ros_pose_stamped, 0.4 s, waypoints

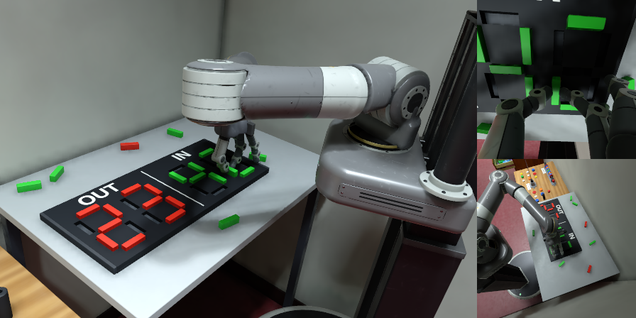R 415 -135 844, 0 -1 -100, -33 -94 1, 10, tips 0 -19 175, 30 94 176, 0 14 177, -30 97 176. Camera 154 883 1439, 20 -86 -48, -95 -28 11
pose: {position: {x: 0.4147, y: -0.1347, z: 0.8442}, orientation: {x: 0.985, y: -0.170, z: -0.001, w: 0.006}}
gripper: {position: 0.0104}
thumb: {thumb_x: 0.0000, thumb_y: -0.0193, thumb_z: 0.1755}
index: {index_x: 0.0303, index_y: 0.0944, index_z: 0.1760}
middle: {middle_x: 0.0000, middle_y: 0.0143, middle_z: 0.1775}
ring: {ring_x: -0.0303, ring_y: 0.0974, ring_z: 0.1756}

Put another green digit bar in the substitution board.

pose: {position: {x: 0.4150, y: -0.1349, z: 0.8414}, orientation: {x: 0.985, y: -0.170, z: -0.001, w: 0.006}}
gripper: {position: 0.0000}
thumb: {thumb_x: 0.0000, thumb_y: -0.0167, thumb_z: 0.1744}
index: {index_x: 0.0303, index_y: 0.0940, index_z: 0.1762}
middle: {middle_x: 0.0000, middle_y: 0.0099, middle_z: 0.1760}
ring: {ring_x: -0.0303, ring_y: 0.0964, ring_z: 0.1756}
